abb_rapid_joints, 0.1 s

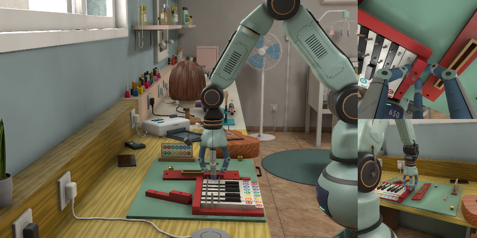R joints -1 20 120 4 31 89, 382 18 49, -2 4 -100, -3 -100 -4, 29, tips 0 -22 147, 19 13 148, -18 13 147. Torso joints 196. Base. Camera 371 1483 521, 8 -98 -20, -100 -8 -1
MoveAbsJ [-1.1,20.2,119.9,4.1,30.8,89.5], vmax, fine, tool0;
g_MoveTo 29.0;
Set_thumb [0.0,-22.1,147.3];
Set_index [19.3,12.6,148.3];
Set_middle [-18.3,12.9,147.3];
Set_torso [196.2];
Set_base [0.0,0.0,0.0];

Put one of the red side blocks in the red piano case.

MoveAbsJ [-1.2,20.5,119.9,3.7,30.6,90.0], vmax, fine, tool0;
g_MoveTo 35.1;
Set_thumb [0.0,-27.2,146.7];
Set_index [21.8,14.1,146.8];
Set_middle [-21.4,14.4,146.7];
